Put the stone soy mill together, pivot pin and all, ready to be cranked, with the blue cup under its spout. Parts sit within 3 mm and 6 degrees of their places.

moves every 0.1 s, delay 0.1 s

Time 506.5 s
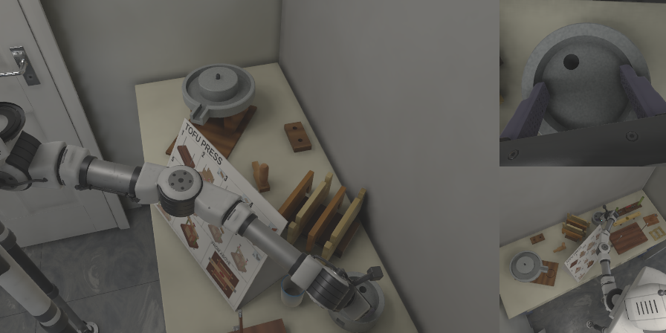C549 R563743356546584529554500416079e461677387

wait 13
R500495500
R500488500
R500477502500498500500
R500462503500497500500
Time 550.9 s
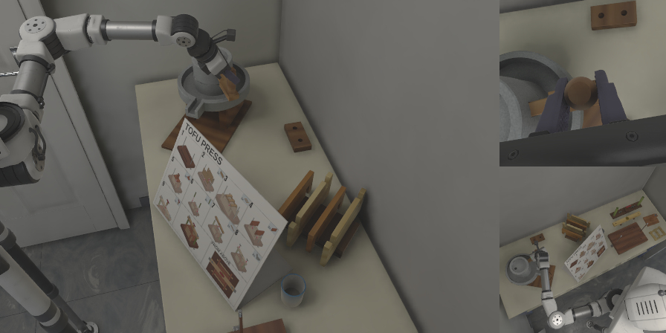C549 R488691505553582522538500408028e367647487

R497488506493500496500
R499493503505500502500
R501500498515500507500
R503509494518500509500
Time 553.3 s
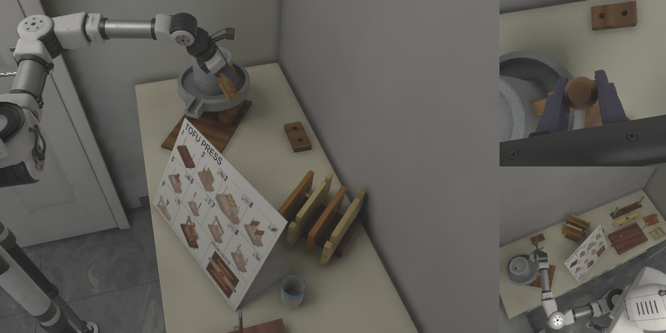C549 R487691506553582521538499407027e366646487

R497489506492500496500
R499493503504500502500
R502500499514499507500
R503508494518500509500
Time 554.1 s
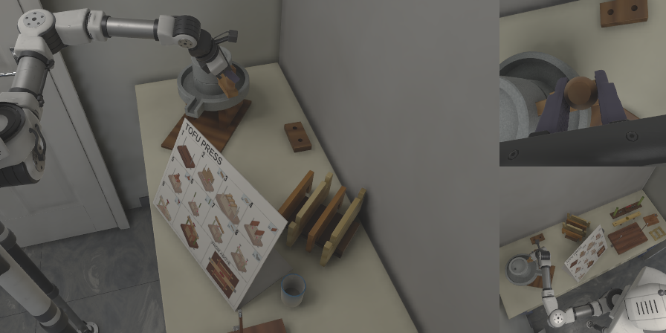C549 R488691506547582533538515409027e370640486

R499505501484500493500
R498498504481501492500
R497493507483501492500
R497490507488500494500
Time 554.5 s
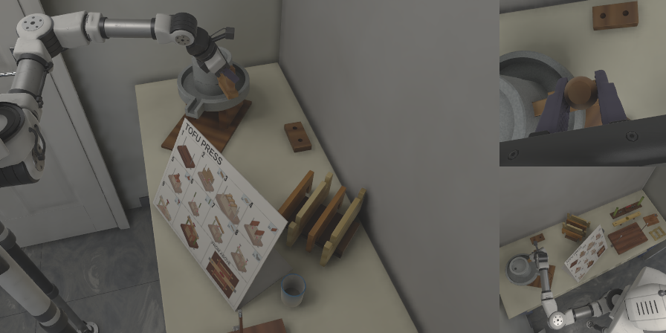C549 R487691506553582521538500407027e366646487

R499496502498500499500
R502503498509500505500
R502504496510500505500
hold
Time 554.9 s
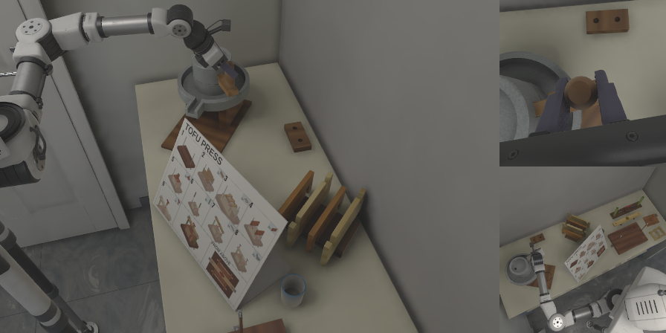C549 R487690507554582518538496407027e366646487

hold
hold
R500501501500500500540
R500501501500499501540
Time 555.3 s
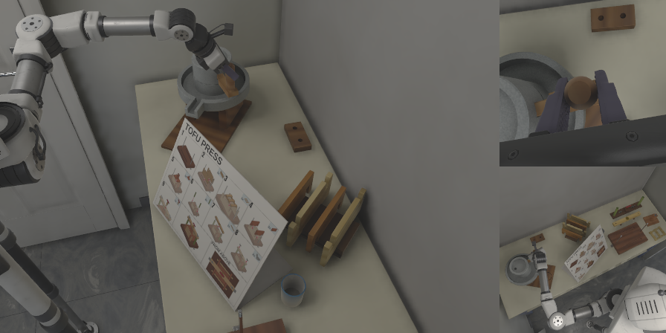C549 R487690507553582521538500407027e366645487

R500501501500499501540
R500501501500500500540
R500500500500500500540
R500500499500500500540
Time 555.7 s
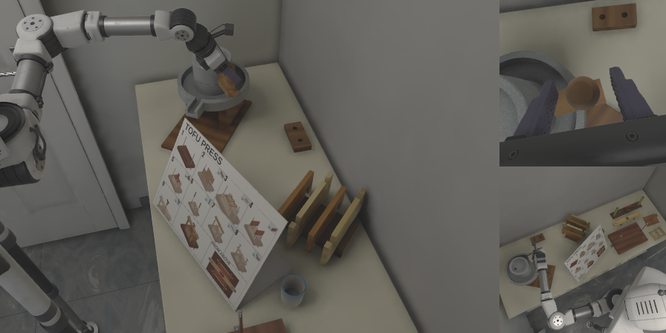C549 R487690507553582522538500407065e366645487

R500500499500500500540
R500500500500500500540
R500500501500500500527
R500500500
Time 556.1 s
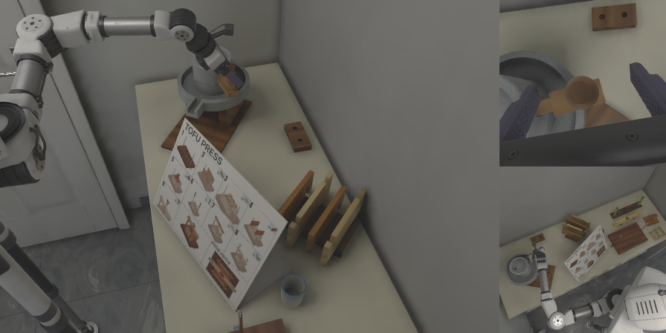C549 R487690507552582522538500408105e366645487

hold
hold
R499501502
R496502506501499500500
R493504511502497501500
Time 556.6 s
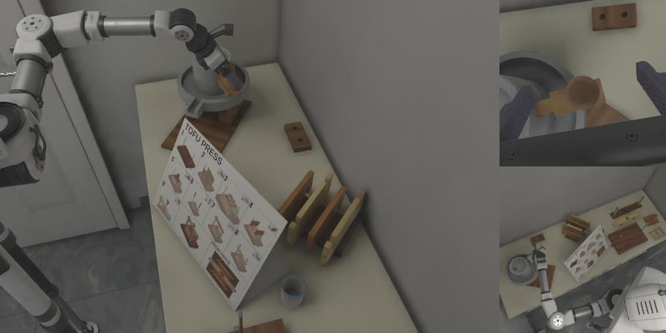C549 R487690508552582522538500408110e366645487

R490506515503496501500
R490506516504495501500
R491505513503496501500
R495503508
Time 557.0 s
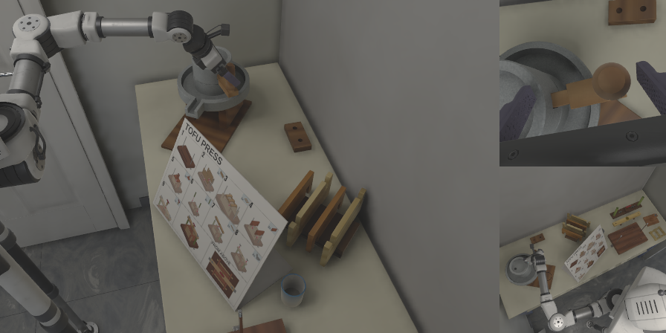C549 R483693514550582529544505410110e364645487

R497502504501499500500
hold
R500500500
hold
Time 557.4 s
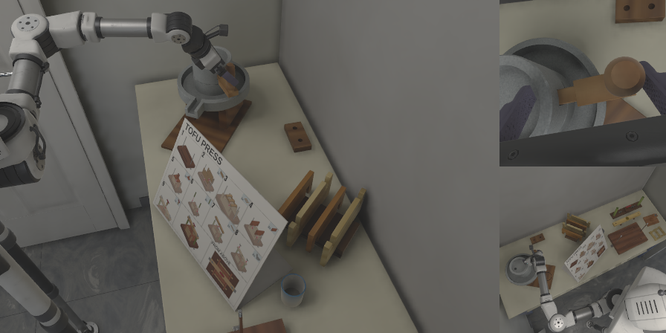C549 R482693515549582530545506411110e363644486

R500501501
R500503502
R500505503501500501500
R500507502
R499507501
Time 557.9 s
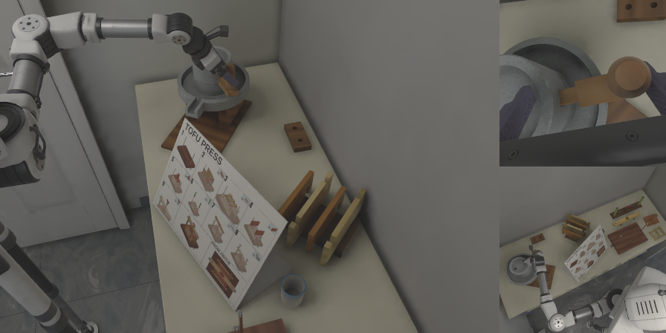C549 R482695516549582531545507411110e364645487

R499508500
hold
R500503500
hold
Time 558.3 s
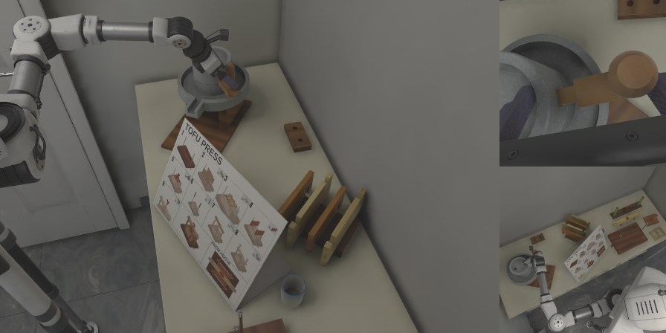C549 R482697516549582531545507411110e364646487

R500500500500500500494
hold
R500500500
hold
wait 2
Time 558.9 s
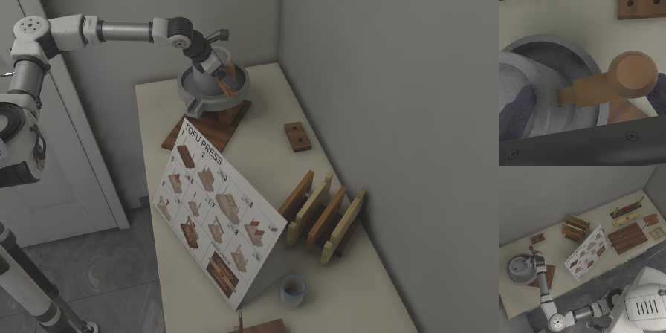C549 R481697516549582531545507411105e364646487

hold
R501501500500501500493
R501501499
hold
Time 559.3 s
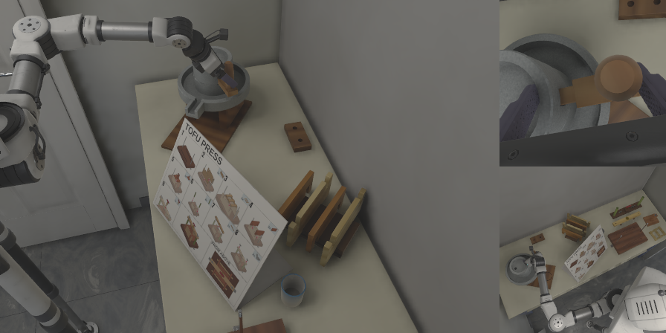C549 R481697516549581531545507411099e364646487

hold
R501501499499500500493
hold
hold
R501501500500501500493
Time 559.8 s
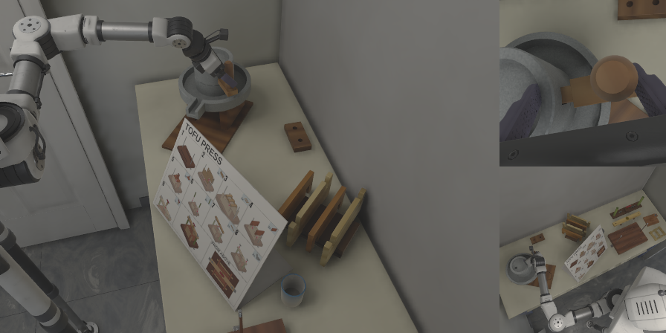C549 R482697516549582531545507411093e364646487

hold
hold
R501501499501500500492
hold
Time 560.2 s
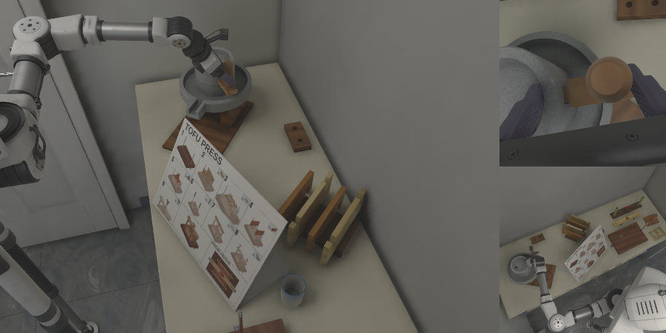C549 R482697516549582531545506411088e364646487

hold
R500502500500501501500
hold
R500502500501500501507
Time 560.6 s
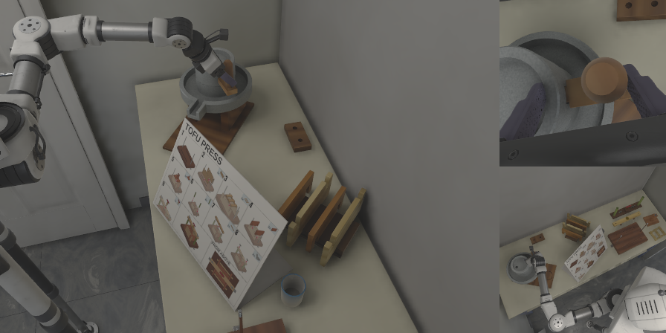C549 R482697516549581531545506411083e364646487

hold
hold
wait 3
R501502500500500501504
hold
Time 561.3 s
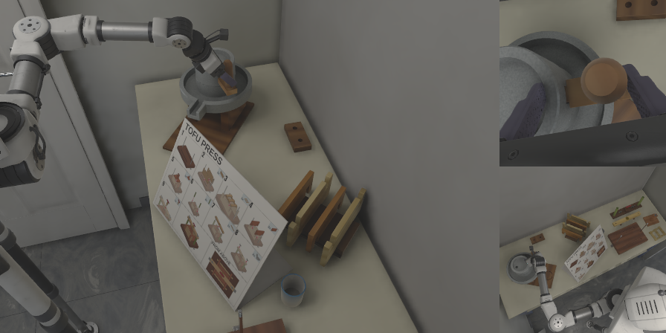C549 R482697516549582531545506411083e364646487

hold
hold
R500502500
hold
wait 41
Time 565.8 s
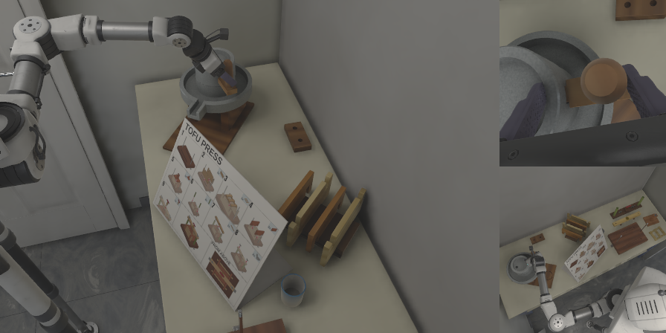C549 R482697515549582530545506411082e364646487

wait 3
R500502500502500500510
R500502500502500500508
R500502500501500501500
hold
R500498501
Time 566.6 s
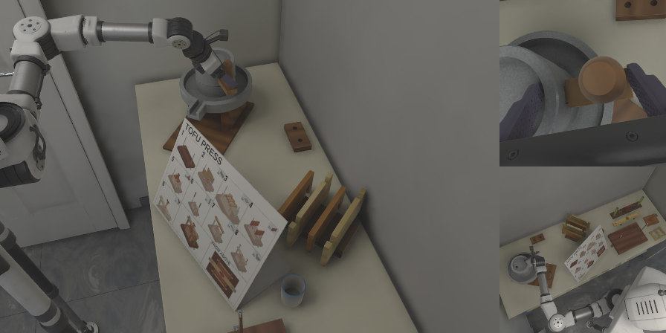C549 R482697515549582530545506411090e364646487

R500494500
R501490498
R503487496499501499500
R506487492498502499500
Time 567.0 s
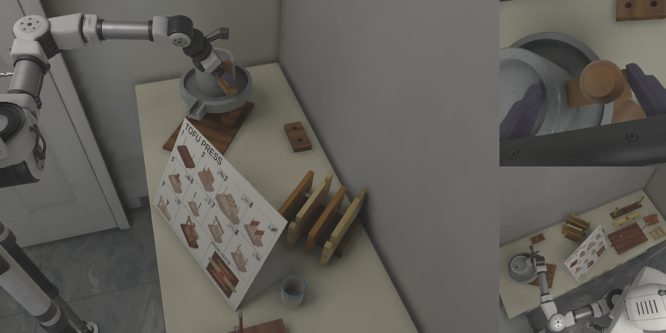C549 R482695515549582531545507411090e364645487

R509489487496502498500
R509492485496502498500
R507495488497501498500
R505497493
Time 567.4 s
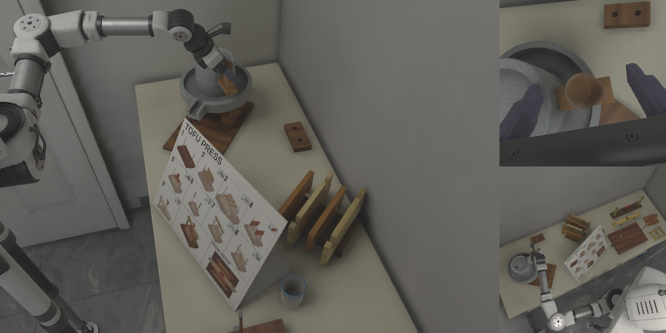C549 R485691511551582526543502410090e365644487

R502499497499500500500
hold
hold
R500500500500500500460
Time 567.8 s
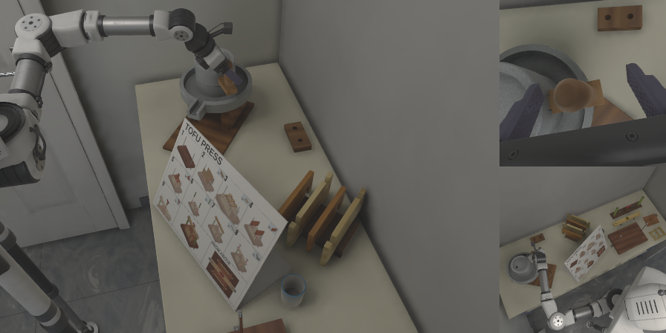C549 R486690509552582524542500409090e366644487

R500500500500500500460
R500500500500500500460
hold
R500500500500500500460
R500500500500500500460
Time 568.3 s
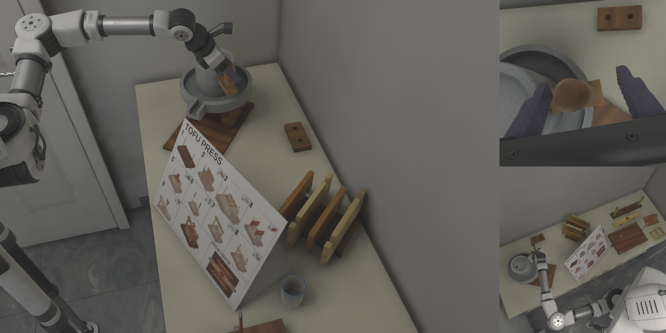C549 R486690509552582524542500409063e366644487

R500500500500500500460
R500500500500500500466
hold
hold
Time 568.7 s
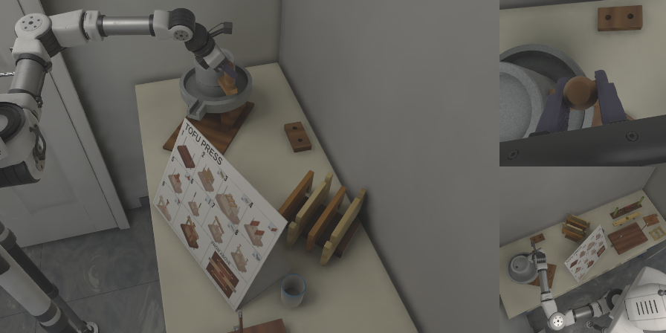C549 R486690509552582524542500409027e366644487

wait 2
R499503502500496500500
R498505504500491500500
R497507504500485500500
R497507504500482500500
R498507503500480501500
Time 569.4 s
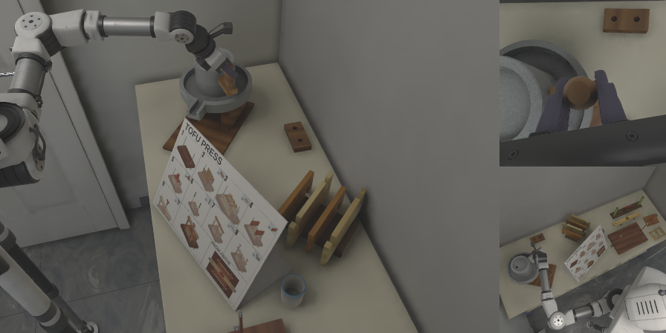C549 R486690510550581530552500414027e367643486

R501507504499480501500
R507507508499485501500
R515507512499492501500
R519507516
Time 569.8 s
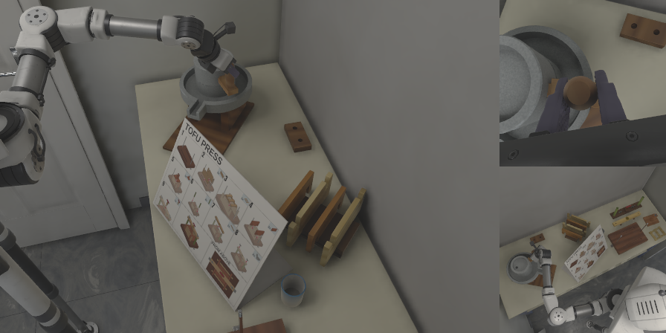C549 R486691511541581541571500430027e373639485

R521506518
R520506520500500500500
R518505522
R516503524
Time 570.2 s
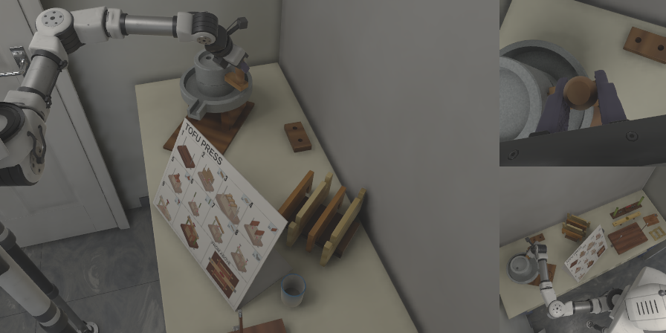C549 R495691518539582542573500432027e384641485

R514502525
R510500522
R507500517
R504499511
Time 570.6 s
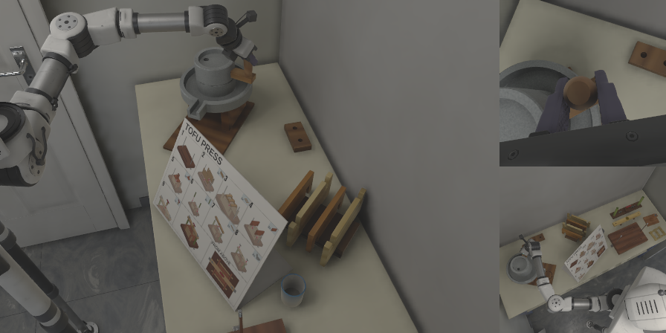C549 R500691526539582541573499432027e389643485

hold
hold
hold
R499500498
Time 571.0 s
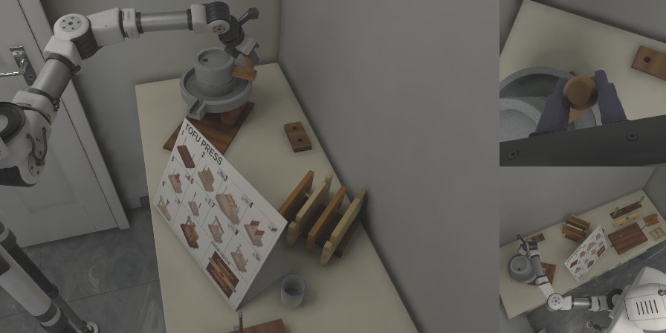C549 R501691528539582541573499432027e390644485

R499500495
R499500493
R499500493
hold
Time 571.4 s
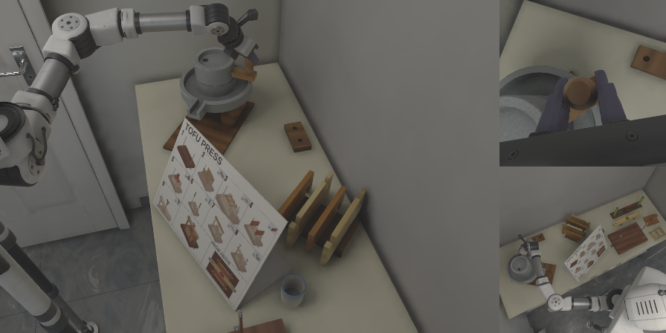C549 R501690527540582542573500432027e389643485

hold
hold
R500500498
R499500498499500500523
hold
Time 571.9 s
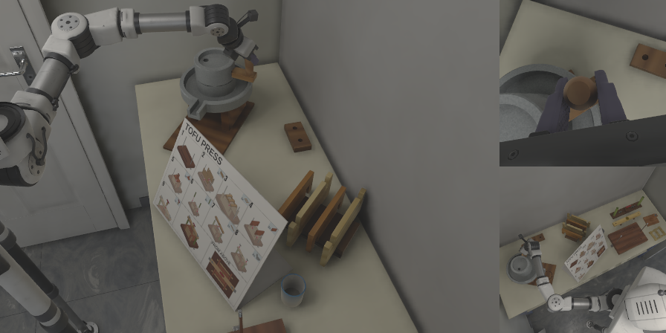C549 R501690526539582542573500431027e389643485

R500500499
R500500499500499500500
hold
hold
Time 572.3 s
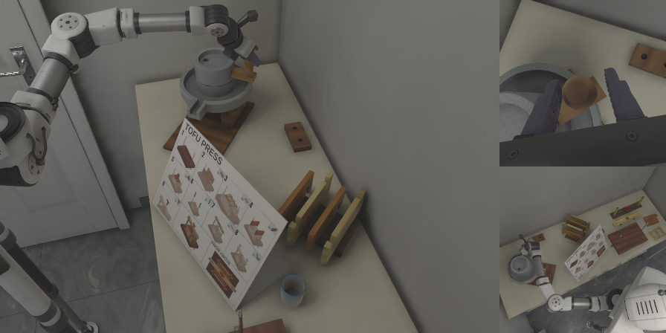C549 R500690525539582542573500432050e389643485

hold
hold
R500494500
R500487500500500500532
R501474499
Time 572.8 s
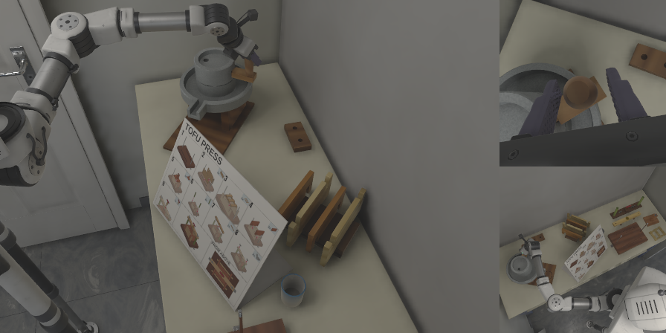C549 R500689525539582542573500432050e389643485

R502465497500499500500
R509457490500498500500
R516457481500496500500
R524464470500495500500
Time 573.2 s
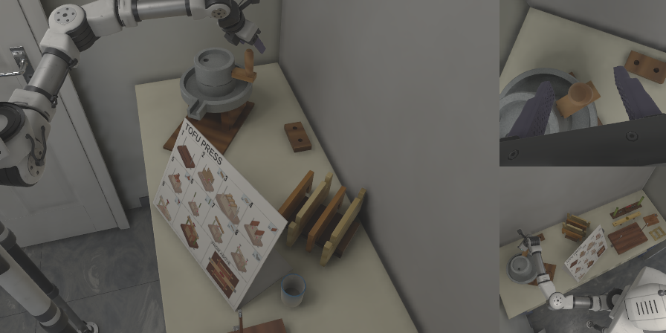C549 R503674523539582543574500433073e391637483

R528474461500495500500e530492488
R530483456500496500500e532498488
R530490454500496500500e533497486
R529493453501495500500e534502486
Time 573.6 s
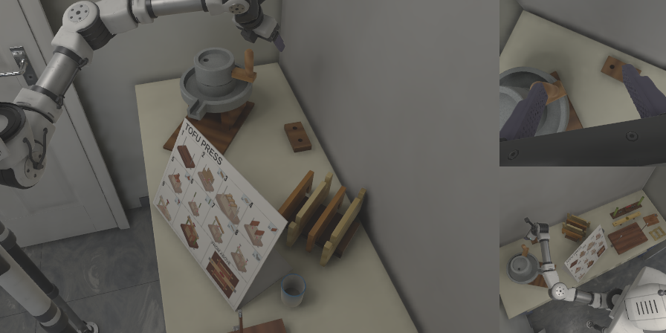C549 R514664507536582545579500438082e403632477

R528496451501495500500e535505485
R527500451500496500500
R526501450500496500500
R524503449500495500500
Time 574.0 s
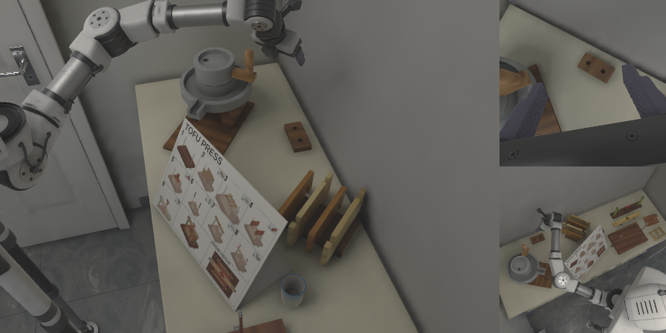C549 R525663486532582548583500444082e417632471

R524504448500495499500
R523506449500496499500
R521506448500496500500
R519507448500496500500
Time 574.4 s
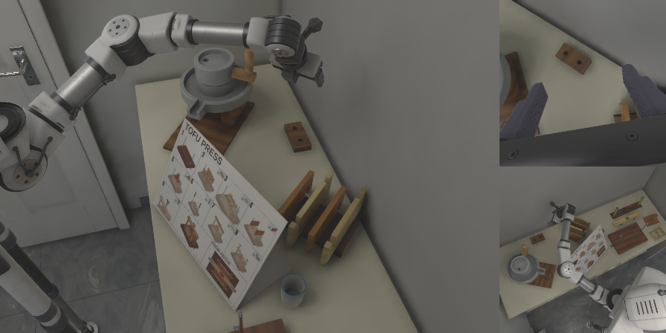C549 R534665465530581550586500449082e429632460

R519509447501496500500
R517511447501495500500
R516511446500495500500
R514512447500496500500
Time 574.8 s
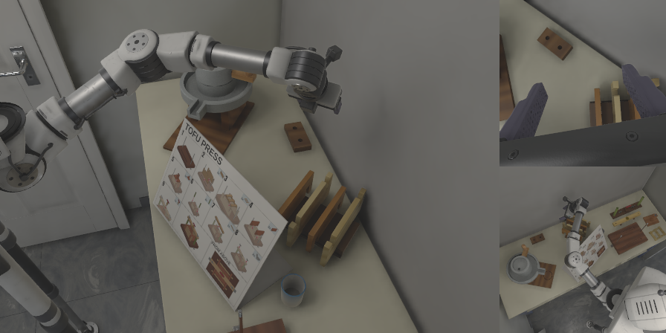C549 R542669443526581553589500455082e442633447

R512513447500496500500
R510515446500496500500
R508516446500495500500
R507516446500495499500
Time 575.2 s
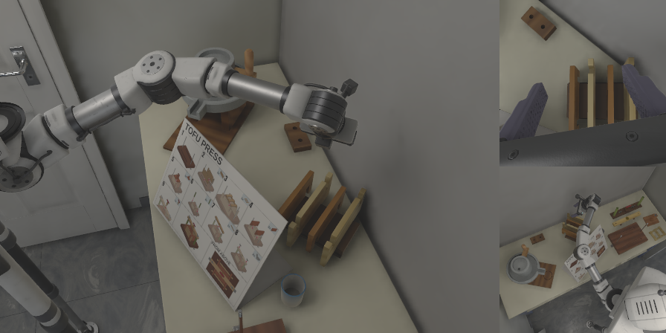C549 R546674421523581554592500461082e452636431

R505518447500496499500
R503519447500496500500
R501521448500496500500
R498523448500495500500
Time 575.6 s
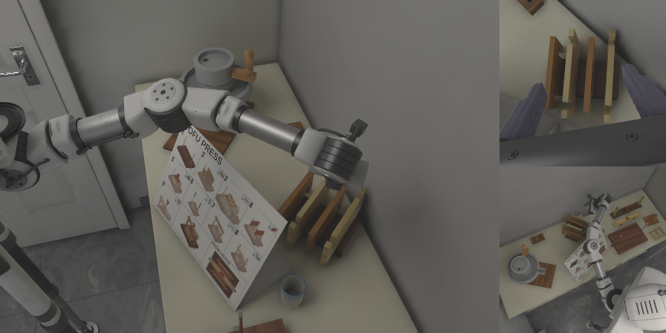C549 R548683396519581556595500468082e459642409

R496525449500495500500
R493527450500496500500
R491530453501496500500
R487533457501495500500
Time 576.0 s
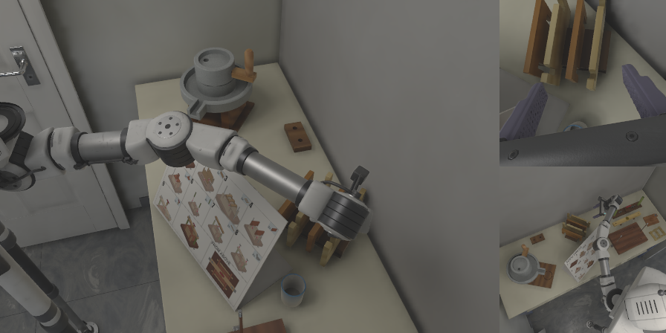C549 R545692378516580557596500473082e461648396

R483536460500495500500
R479539466500496500500
R477543473500496500500
R475547482500496500500
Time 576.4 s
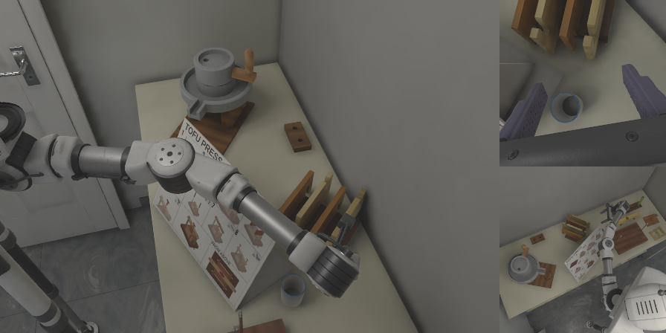C549 R538708363512580559598500480082e461656386

R475548491500496500500
R477545501500496500500
R482539507499497500500
R488528508499497500500
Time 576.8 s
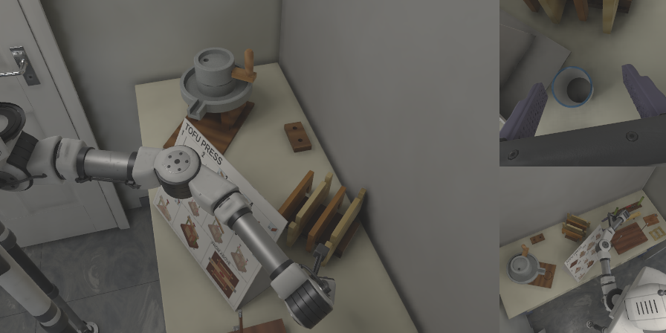C549 R528726360509579560599500485082e462664389

R493518506
R496508503
hold
hold
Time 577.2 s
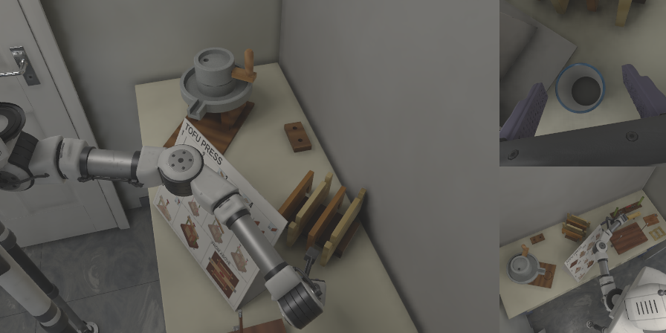C549 R525733362508580560599500487082e462669394

hold
R499504504
R497509507
R497517508
R498521504
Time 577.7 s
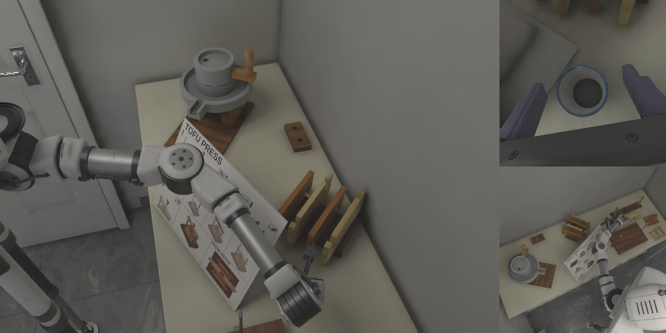C549 R525735364508580560599500487082e462669396

R499520502
R500515500
R500509500
hold
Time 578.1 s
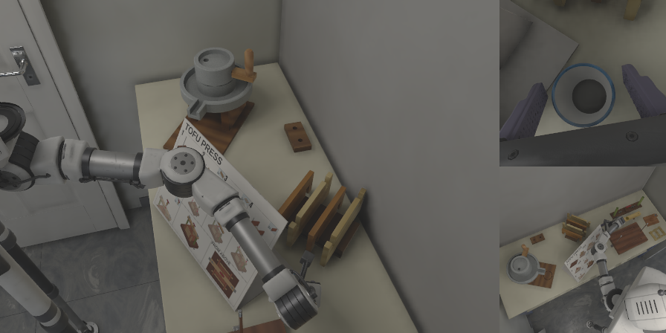C549 R524743365508580560599500487082e462674396

hold
R500499500500500500473
hold
hold
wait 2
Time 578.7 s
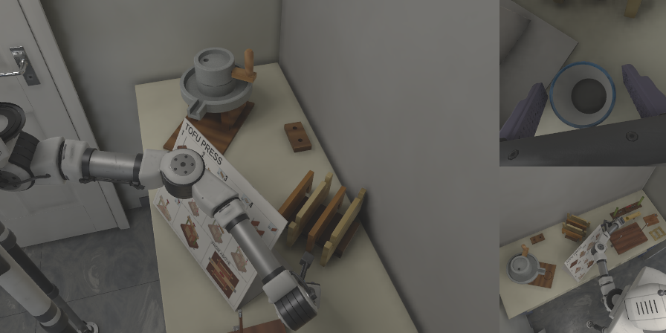C549 R524743365508580559599500487082e462673396

hold
hold
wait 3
R501494500
R504486501
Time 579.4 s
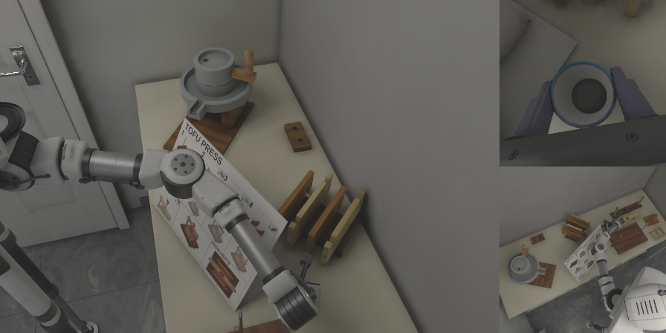C549 R524743365508580559599500487059e462673396

R511474503500501500500
R518463504500502500500
R523454505500503500500
R525449506500505500500
